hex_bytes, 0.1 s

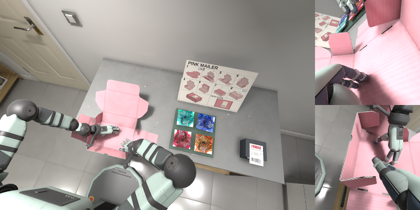R -142 908 89, 13 94 -33, -68 33 65, 23, tips 47 87 62, 22 120 82, 4 127 89, -15 122 81. L -303 1007 223, 2 100 0, -96 2 -26, 81, tips 13 10 103, 18 -87 105, 4 -92 104, -10 -90 102. Base. Camera 1819, 0 92 39, 100 0 0

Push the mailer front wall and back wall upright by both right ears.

7C88127DC77E88C829B47800800800800800800800800800800800800800800800800800800003800800800800800800800800800800800800800800800
